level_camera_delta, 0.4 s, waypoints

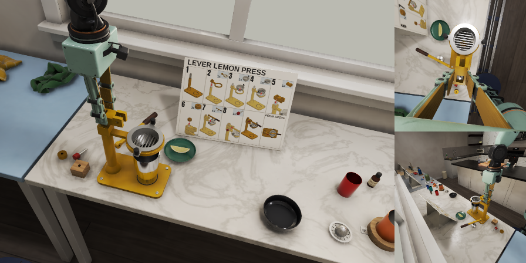R -217 604 657, 1 100 0, -24 0 -97, 35. Base. Camera 879, 6 71 70, 100 -8 0

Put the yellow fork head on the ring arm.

R500519500500500500465 B500500500
